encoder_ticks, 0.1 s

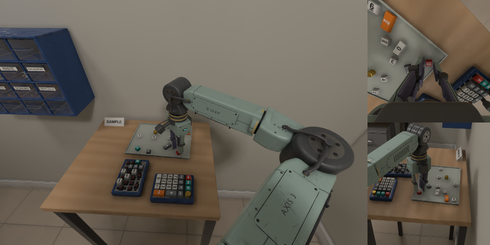R joints 61 100 -81 112 -77 94 -64, 674 -30 43, 0 0 -100, -90 -44 0, 21. Torso joints 569. Base. Camera 242 -8 511, 78 -7 -62, -10 -100 0
2743,3182,1125,3322,1166,3121,1318,21,569,0,0,2048

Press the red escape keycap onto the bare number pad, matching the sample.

2742,3182,1123,3323,1165,3120,1318,21,569,0,0,2048
